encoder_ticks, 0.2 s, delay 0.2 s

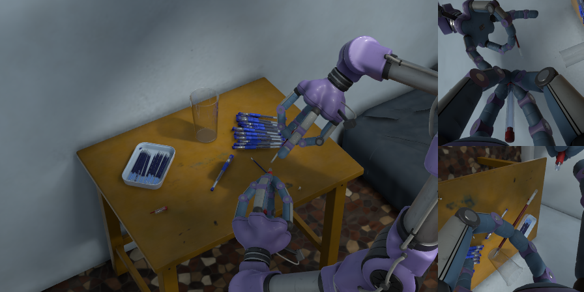R joints -8 4 102 62 -81 6, 526 -136 207, 40 54 -74, 86 6 51, 0, tips 0 -8 163, 116 0 177, 0 9 163, -116 0 177. L joints 6 0 44 144 -99 -94, 495 16 202, 36 -91 23, -7 -27 -96, 4, tips 0 11 178, 11 0 179, 0 -12 178, -12 0 178. Camera -64 1067 1420, 41 -61 -68, -85 -53 -3
1955,2091,3205,2750,1125,2111,0,0,-8,163,116,0,177,0,9,163,-116,0,177,2121,2048,2549,3691,918,981,4,0,11,178,11,0,179,0,-12,178,-12,0,178

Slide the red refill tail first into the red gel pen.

1966,2132,3221,2840,1072,1950,0,0,0,157,116,0,177,0,-4,153,-116,0,177,2178,2035,2436,3721,827,886,0,-3,-10,164,-19,0,157,0,15,159,18,1,157
